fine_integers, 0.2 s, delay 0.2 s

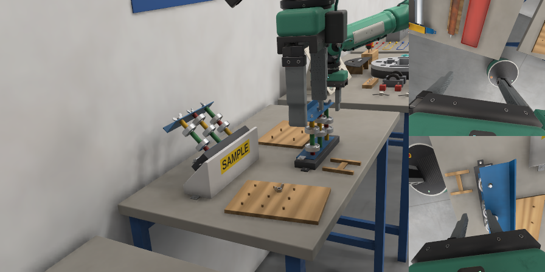R 536 -327 183, 0 0 -100, 99 -12 0, 44. L 392 579 453, 0 0 -100, 0 -100 0, 110. Base. Camera 263 1134 611, 43 -84 -32, -90 -43 -10
53586,-32701,18307,-23507,-20821,27,4363,39209,57879,45313,31414,-4,-22,11000,0,0,0

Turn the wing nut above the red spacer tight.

56252,-33748,18311,-23491,-20824,-3,4385,39210,57945,45287,31411,-3,-8,11000,3,8,1
